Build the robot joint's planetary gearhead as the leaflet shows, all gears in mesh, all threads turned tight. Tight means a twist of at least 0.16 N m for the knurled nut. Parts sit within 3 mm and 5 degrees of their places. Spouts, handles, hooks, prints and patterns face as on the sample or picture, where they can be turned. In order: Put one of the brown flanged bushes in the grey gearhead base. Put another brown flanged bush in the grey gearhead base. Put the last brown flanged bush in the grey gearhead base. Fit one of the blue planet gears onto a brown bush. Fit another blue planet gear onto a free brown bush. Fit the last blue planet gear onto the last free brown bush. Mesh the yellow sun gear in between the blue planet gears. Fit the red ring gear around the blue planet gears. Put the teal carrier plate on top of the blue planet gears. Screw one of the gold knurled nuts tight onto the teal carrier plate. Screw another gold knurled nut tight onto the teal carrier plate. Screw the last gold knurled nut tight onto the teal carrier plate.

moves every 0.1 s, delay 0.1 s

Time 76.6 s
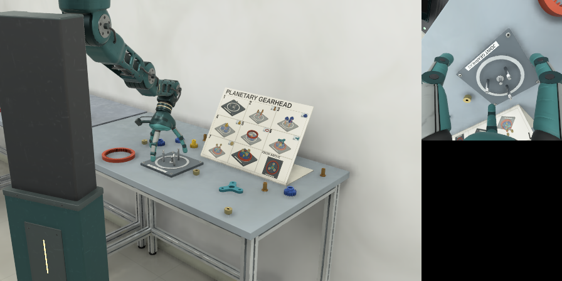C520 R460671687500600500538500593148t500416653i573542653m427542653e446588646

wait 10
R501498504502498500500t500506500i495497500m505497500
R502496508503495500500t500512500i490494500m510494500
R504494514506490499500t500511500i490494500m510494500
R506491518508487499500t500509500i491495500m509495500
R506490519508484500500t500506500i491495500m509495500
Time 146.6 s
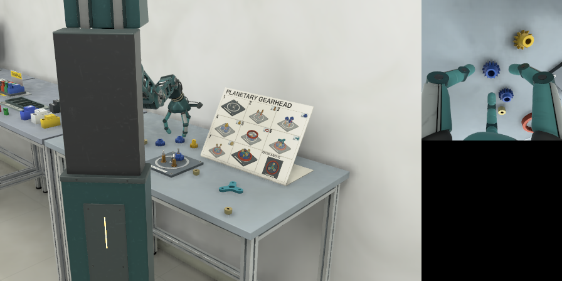C520 R472676761500600500446500416073t500456652i539522653m461522652e448615681

hold
hold
hold
R500507500t500506500i495497500m505497500
R501514501t500511500i490494500m510494500
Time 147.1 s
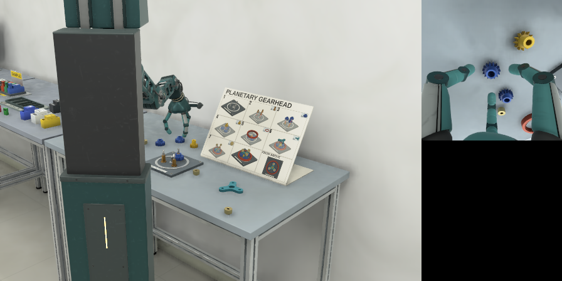C520 R472676761500600500447500415073t500456652i539522653m461522652e449616681

R501516501t500512500i490494500m510494500
R501512501t500512500i489494500m511494500
R500507500t500512500i489494500m510494500
Rt500512500i489494500m510494500
Rt500511500i489494500m511494500
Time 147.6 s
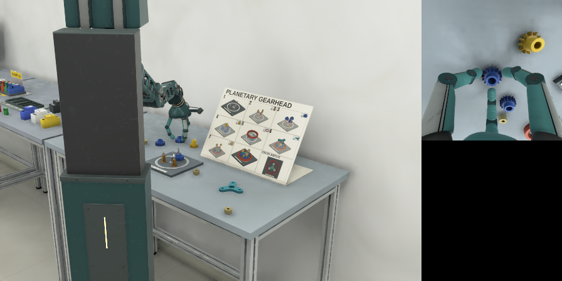C520 R472682761500600500447500415041t500472653i525515653m474515653e449614682

Rt500502499i497498499m503498499
Rt500506497i491495496m509495496
Rt500506497i490494495m510494495
R500500500t500508497i489493495m511493495
R500493500i488493494m512493494
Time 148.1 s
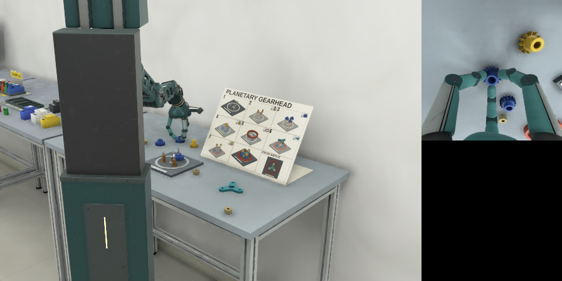C520 R472682761500600500447500415028t500480652i520511653m480512653e449614682

R500484499
R499469495500501500500
R497460486
R494461473500502500500
R492472460500503500500
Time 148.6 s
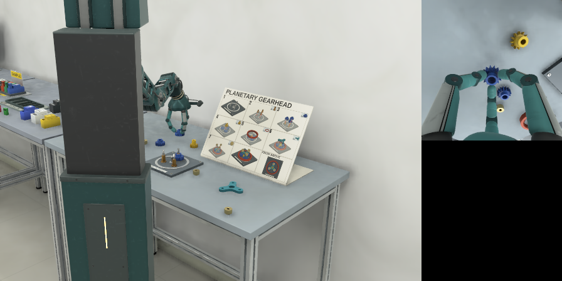C520 R472673759500600500446500416027t500480652i520511653m480512653e448618679

R491485451499504500500
R490495447499504500500
R490500446499504500500
R490501446499505500500
R490500446499505500500
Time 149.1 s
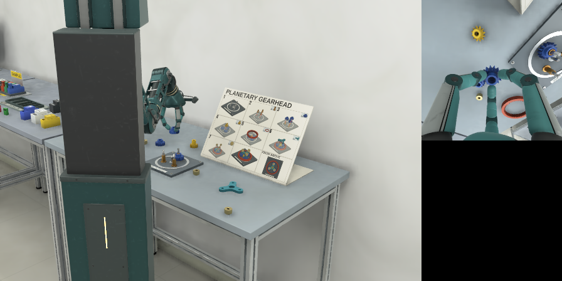C520 R467663738501600501442501419027t500480652i520511653m480512653e444635662

R490501446499504501500
R491501446499504501500
R491502447499504500500
R492503453499504500500
R493505462499504500500
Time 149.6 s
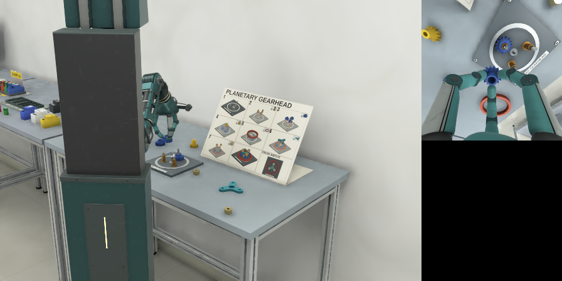C520 R462663710500600501435501424027t500480652i520511653m480512653e439646642

R496505476
R498505488
R500504496
R500502499499500500500
R500501500
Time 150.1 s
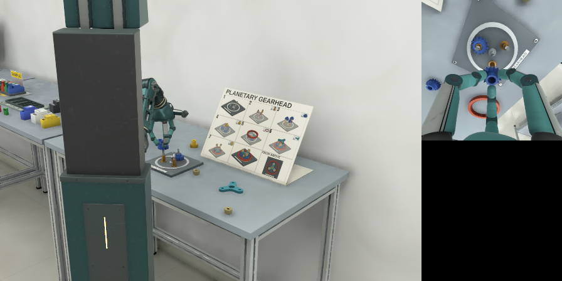C520 R459665696501600501432501426027t500480652i520511653m480512653e437649632

hold
hold
hold
R500502500500497500500
R500504500500495500500
R500509500500496500500
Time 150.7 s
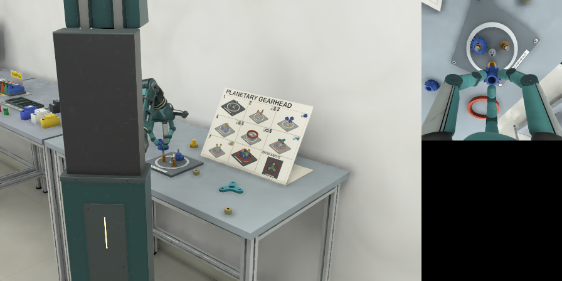C520 R459666696501600500433500425027t500480652i520511653m480512653e437649632

R500513500
R500514500
R500512499
R500511500
R500510500
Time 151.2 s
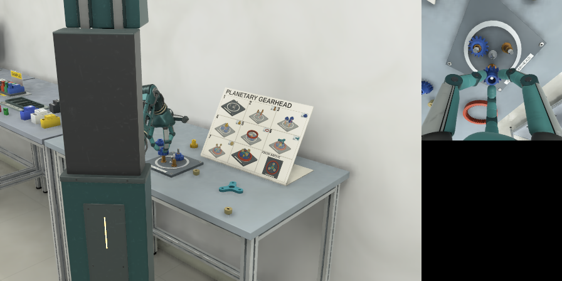C520 R459671696501600500436500423027t500480652i520511653m480512653e437650628

R500511500
R500513500
R500511500
R500508500
R500505500
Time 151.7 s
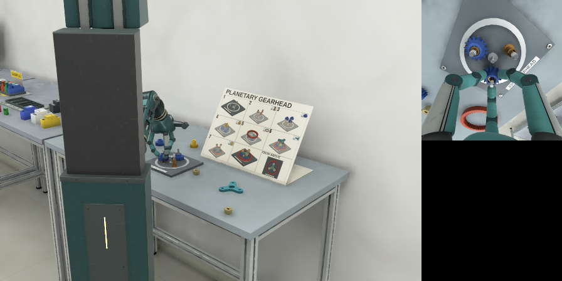C520 R459677696501600500436500423027t500480652i520511653m480512653e436650625

hold
hold
hold
R500500500t500500499i495497497m505497497
Rt500486500i509505499m492505499
R500499500t500477501i518510500m483510500
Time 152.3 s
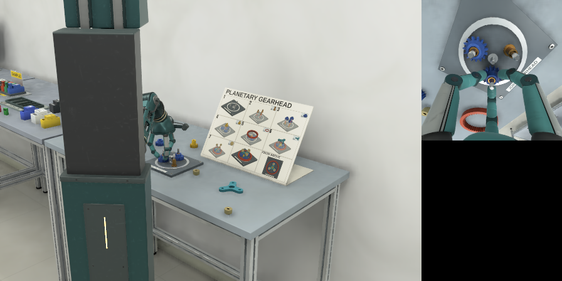C520 R459678696501600500436500423028t500480652i520511653m480512653e436650624

R500495500t500478501i520511501m481511501
R500490500i513507500
R500485500m494503500
R499481503
R498475514
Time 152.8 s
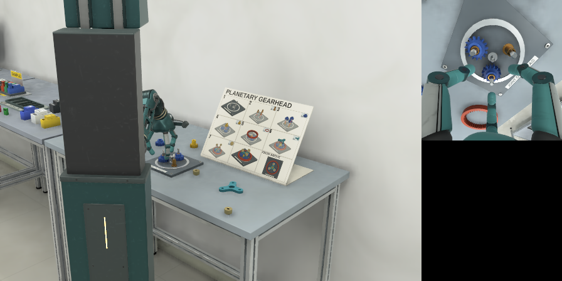C520 R459675696501600500436500423072t500456653i538522652m462522653e436650626

R496472527500501500500
R494480541500503500500
R492491549499504500500
R491499553500504500500
R491502553500504500500
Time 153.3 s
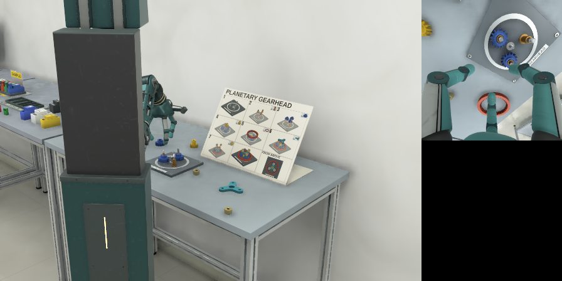C520 R457665711501600500433500425073t500455653i539522652m461522653e438645645

R492504552501503500500
R492506551501503500500
R492509551501504500500
R492513549501504500500
R494517540501503500500
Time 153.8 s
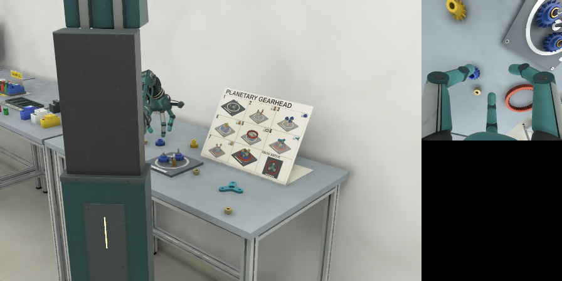C520 R453667738500600499429500430073t500455653i539522652m461522653e437634665

R496520529
R498517515
R499511506
R500505501
hold
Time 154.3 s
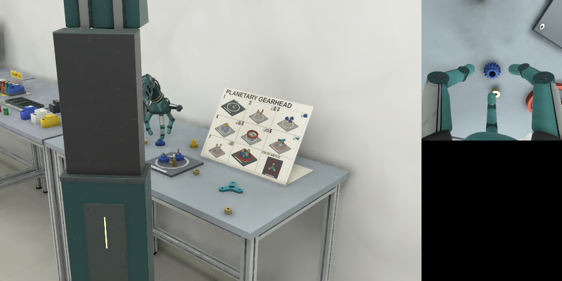C520 R452675751500600499427500432073t500455653i539522652m461522653e436626674

hold
R500501500
hold
hold
hold
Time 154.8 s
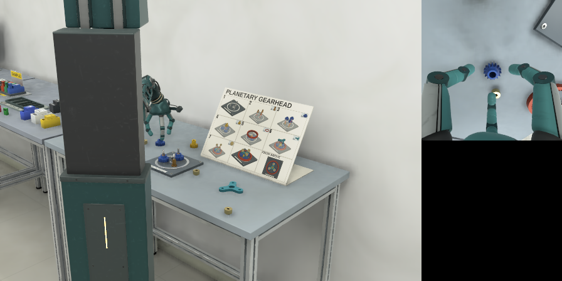C520 R452676751500600500427500432073t500455653i539522652m461522653e436626674

R499507499500498500500t500506500i495497500m505497500
R498514499500496500500t500512500i491495500m510494500
R499516499500495500500t500512500i490494500m511494500
R499512500500496500500t500513500i490494500m511494500
R500508500t500513500i490494500m511494500
Rt500513500i490494500m511494500
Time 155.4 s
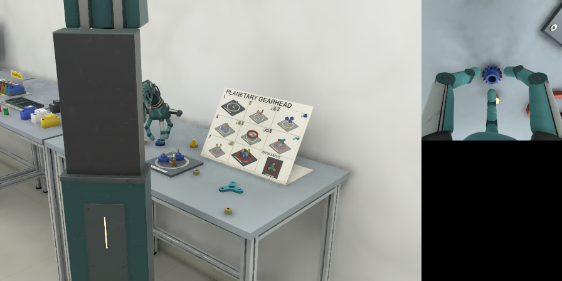C520 R451681751501600500431500428048t500469653i529517652m472516653e436627672

Rt500506500i490494500m511494500
Rt500506500i492495500m505497500
Ri499499500
Rt500505498i496498497m505497497
R500500500t500508496i492495495m510494495
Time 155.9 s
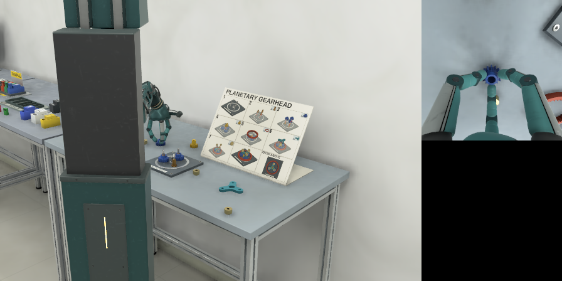C520 R451682751500600500431500427027t500480653i519511653m481511654e436627672

R500493500t500510495i488493494m513492493
R500483499
R502467494
R505458486
R509462472500502500500
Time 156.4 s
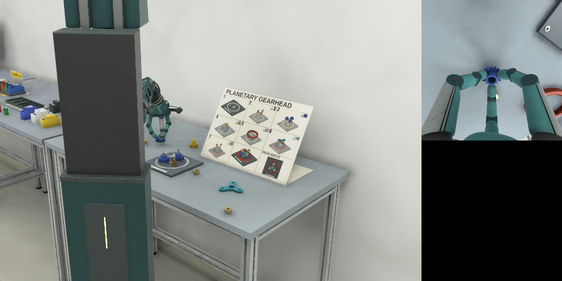C520 R451675750500600500431500427027t500480653i520511653m481511653e436628672

R513473460500503500500
R515486451499504500500
R516495448499504500500
R517500447499504500500
R517501446499504500500
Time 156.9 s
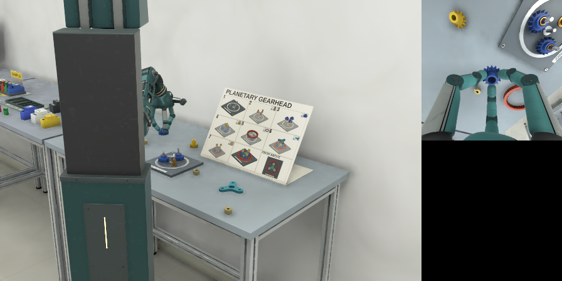C520 R457663730501600501428501431027t500480653i520511653m481511653e438637660

R517501447499504500500
R517501447499504500500
R517501447499504500500
R517501448499504500500
R515503453499503500500
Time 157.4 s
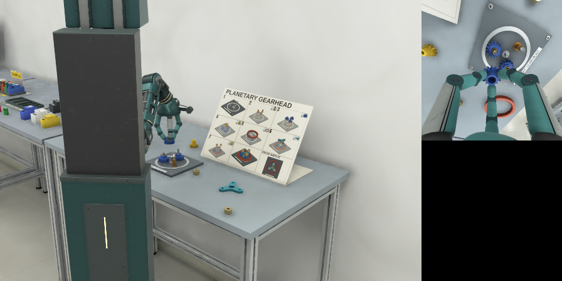C520 R464663705501600501424501436027t500480653i520511653m481511653e440646641

R512504461499503500500
R508505475
R504505488
hold
R500502500
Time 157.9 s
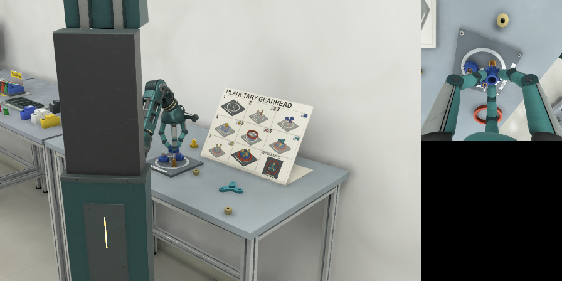C520 R470665686500600500421500439027t500480653i520511653m481511653e439650627

hold
hold
hold
R500502500500503500500
R500505500500505500500
R500510500500504500500
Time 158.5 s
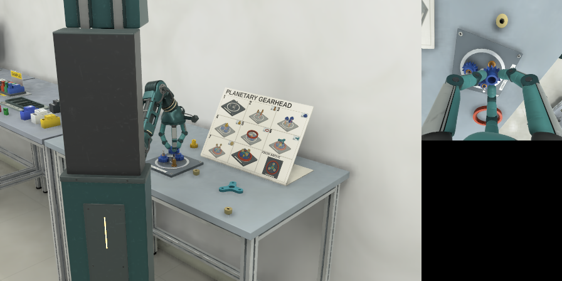C520 R470666686500600500420500440027t500480653i520511653m481511653e439650627

R500513500
R499514500
R499512500
R500510500
R500510500
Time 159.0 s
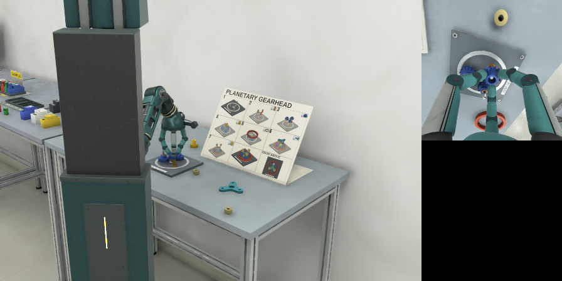C520 R470672686500600500418500443027t500480653i520511653m481511653e437650624

R500512500
R500513500
R500511500
R500508500
R500504500
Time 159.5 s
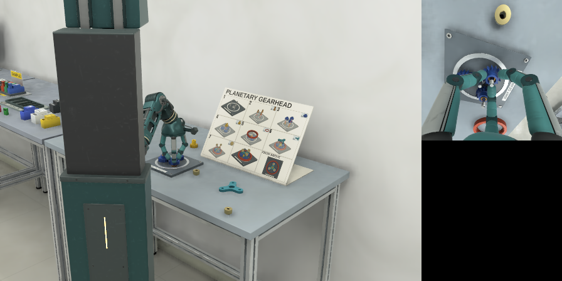C520 R470677686500600500418500443027t500480653i520511653m481511653e436651621

hold
hold
Rt500507496i491495495m510494494
Rt500495498i501501498m499500497
Rt500482500i512507500m487507499
R500498500t500478501i516509501m483510500
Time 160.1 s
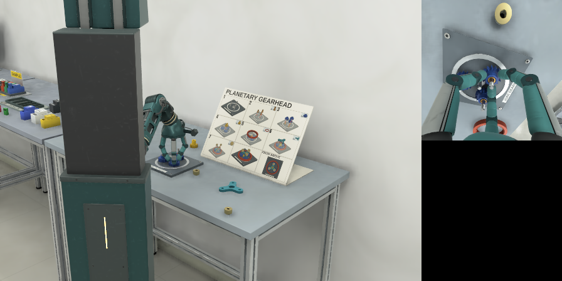C520 R470678686500600500418500443027t500480652i520512652m481511652e436651620

R500494500t500483501i515509501
R500489500
R500484500
R501479501500501500500
R506474504500507500500
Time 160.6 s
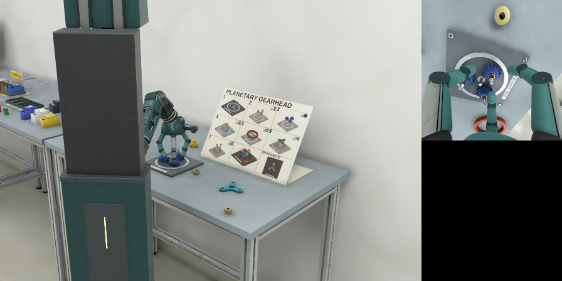C520 R470674686500600500418500443067t500458653i536521652m464521652e437650622

R512471508500514500500
R515479511500518500500
R517491512500520500500
R517498512500520500500
R517498511500520500500
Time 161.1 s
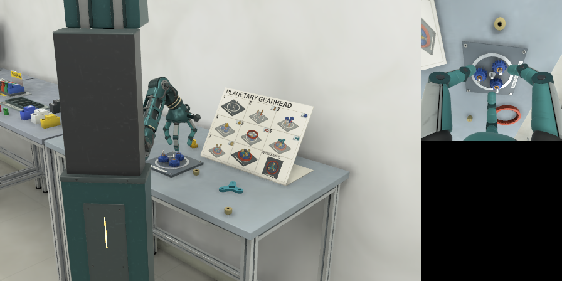C520 R476664689500600500407501464068t500458653i537521652m464521652e442648635

R517498511500520500500
R517498512500521500500
R516499512500520500500
R515499510500518500500
R512499507500513500500
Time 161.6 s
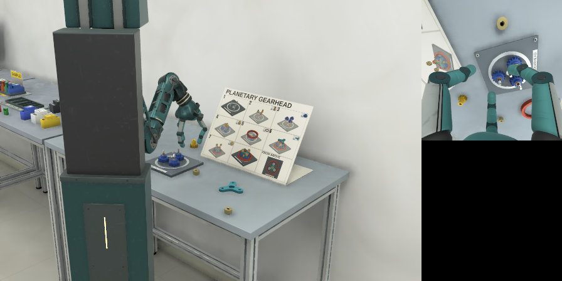C520 R485663695500600500400500500068t500458653i537521652m464521652e447644645

R508499505500509500500
hold
hold
hold
hold
Re499498499
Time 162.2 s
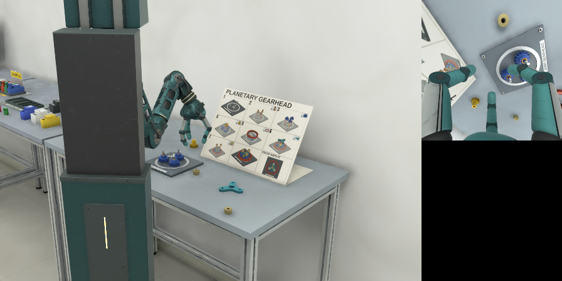C520 R488663697500600500401500514068t500458653i537521652m464521652e449642649

Re498495497
R500501500e498492495
Re497490494
Re497488493
Re497485492
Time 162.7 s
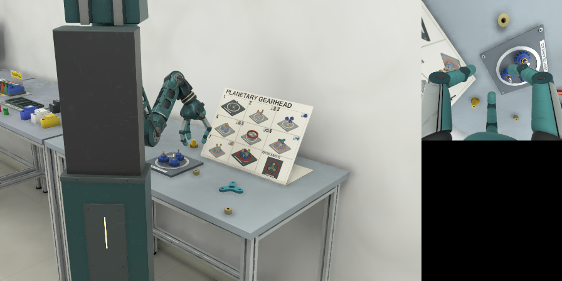C520 R488663697500600500401500514068t500458653i537521652m464521652e448639648

Re496483492
Re496482492
Re497482492
Re497482493
Re497481494
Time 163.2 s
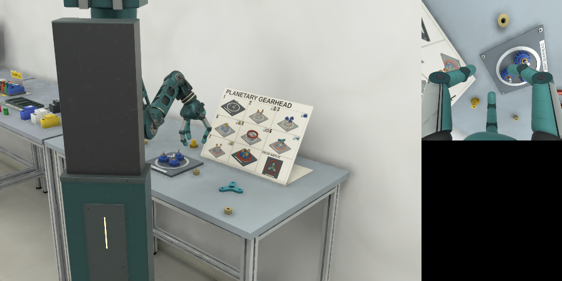C520 R488663697500600500401500514068t500458653i537521652m464521652e447630644

R500500500e497481494
Re498482495
Re498485496
Re499487497
R500499500e499490498
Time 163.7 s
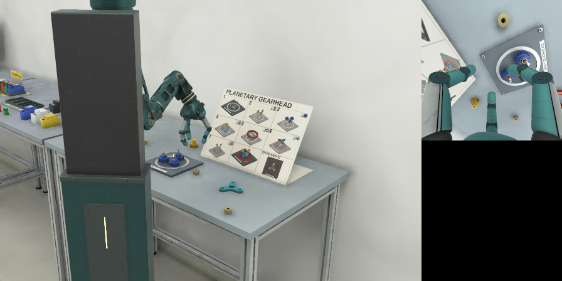C520 R488663697500600500401500514068t500458653i537521652m464521652e446621641

Re499493499
hold
hold
hold
hold
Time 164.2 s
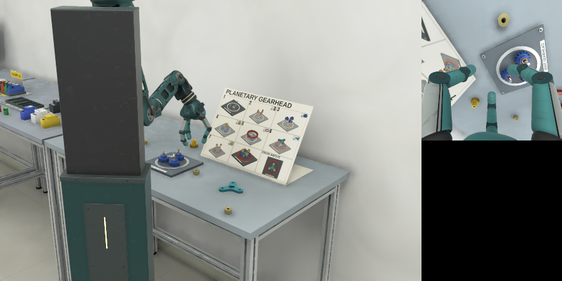C520 R488663697500600500401500514068t500458653i537521652m464521652e445618640

B503500503
B515500515
B531501531
R499501504 B545502546
B552502551
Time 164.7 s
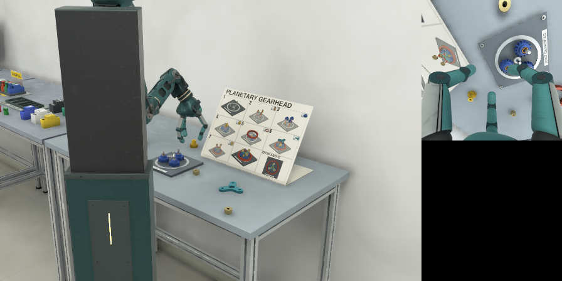C520 R483662707500600501400500508068t500458653i537521652m464521652e444618646

B551502549
B541501540
B525501526
hold
hold
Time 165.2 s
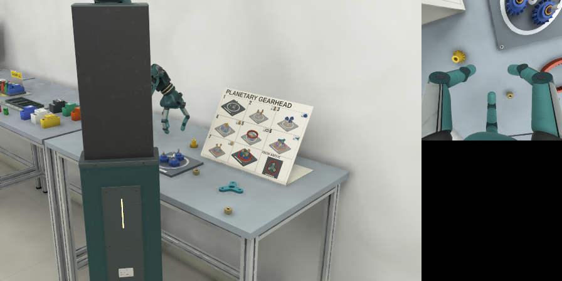C520 R465663736500600499400500494068t500458653i537521652m464521652e435618670

hold
hold
hold
hold
hold
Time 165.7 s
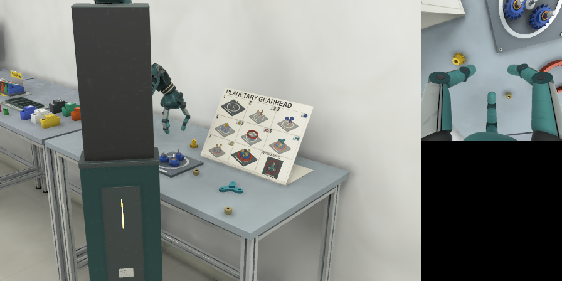C520 R466663734500600500400500494068t500458653i537521652m464521652e435618670

R501499498
hold
hold
R505501504500503500500
R512503508500506500500
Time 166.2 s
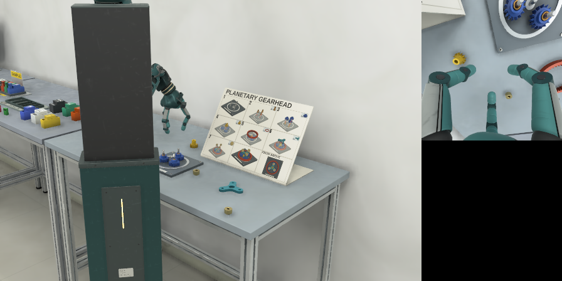C520 R466663734500600500400500495068t500458653i537521652m464521652e435618670

R523504512500511500500
R532506516500515500500
R538509519500517500500
R538513520500517500500
R529519516500514499500
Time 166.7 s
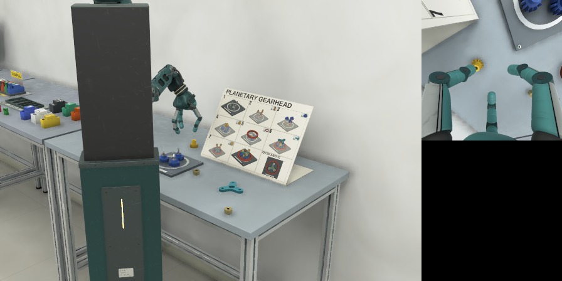C520 R481666741499600500402499518068t500458653i537521652m464521652e441613680

R518523510500509499500
R508519504
R503511501500502500500
hold
R500502500
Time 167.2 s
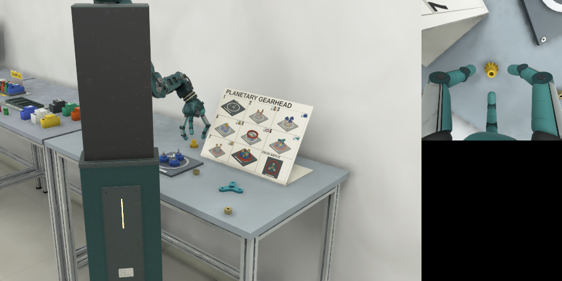C520 R488675745500600499405500530068t500458653i537521652m464521652e448605690

hold
hold
hold
hold
R500507499t500503500i498499500m502499500
R500514498t500509500i493496500m507496500
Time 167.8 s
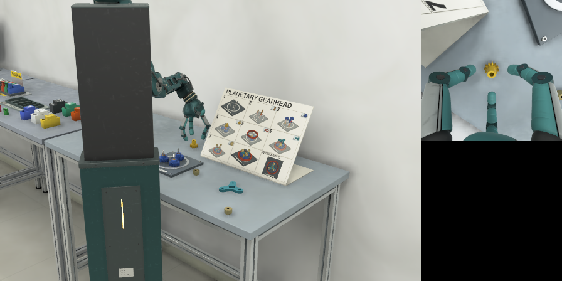C520 R488675745500600500405500530068t500458653i537521652m464521652e448605690

R500515499t500513500i490494500m510494500
R500512500501500499500t500513500i490494500m510494500
R500507500t500513500i490494500m510494500
Rt500513500i490494500m510494500
Rt500512500i490494500m511494500
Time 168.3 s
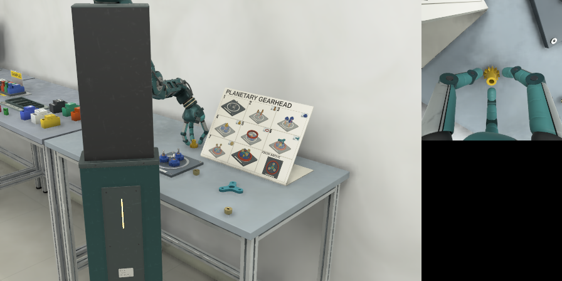C520 R488681744500600500404500530040t500474653i526515652m475515653e448605691

Rt500506500i489494500m510494500
Rt500504500i495497500m505497500
Ri495497500m504498500
Rt500505498i497498498m504498498
R500496500t500507496i492496495m508495495
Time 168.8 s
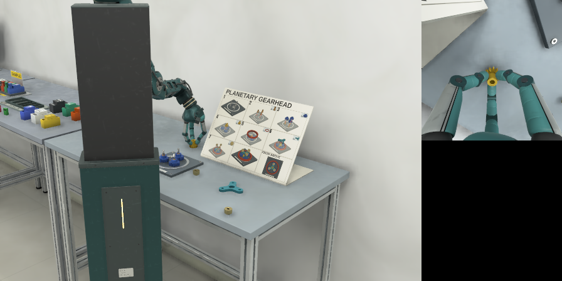C520 R488681744501600500404500530016t500485653i515509653m485508653e448605690

R500488500t500508496i492495495m509495495
R499475497500499500500
R497461491t500508497i491495495m510495495
R492458479500498500500t500508496
R486467464499496500500i490495494m510494494
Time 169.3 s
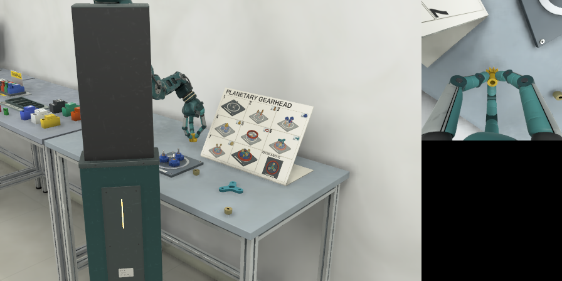C520 R488672743501600500404501529014t500486652i514508652m487508652e446608686

R482481453499495501500i490495495
R480492448499494501500
R480498446500494500500
R480501445499494500500
R480502445499494500500
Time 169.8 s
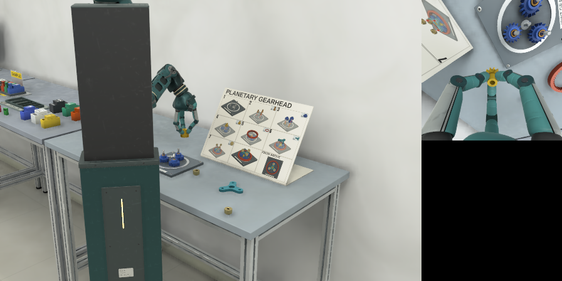C520 R478662721501600501402500521013t500486652i514508652m487508652e438619664

R480502446499494500500
R482507452500495500500
R487516465500497501500
R492520479499498501500
R497516491
